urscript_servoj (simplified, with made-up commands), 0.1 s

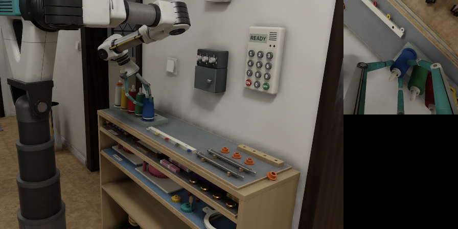R joints 90 13 -114 113 60 -91 19, 546 11 122, 41 -27 -87, 10 96 -25, 44, tips 0 -28 198, 24 14 199, -26 15 199. Torso joints 437. Base. Camera -459 -1007 477, 73 63 -28, 66 -75 3
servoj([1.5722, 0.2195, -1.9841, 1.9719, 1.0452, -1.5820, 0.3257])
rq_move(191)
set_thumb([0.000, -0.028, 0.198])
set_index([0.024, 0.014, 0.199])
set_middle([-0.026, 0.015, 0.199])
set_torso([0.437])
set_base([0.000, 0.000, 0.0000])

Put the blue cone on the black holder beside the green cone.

servoj([1.5705, 0.2189, -1.9850, 1.9700, 1.0441, -1.5809, 0.3253])
rq_move(209)
set_middle([-0.027, 0.015, 0.200])
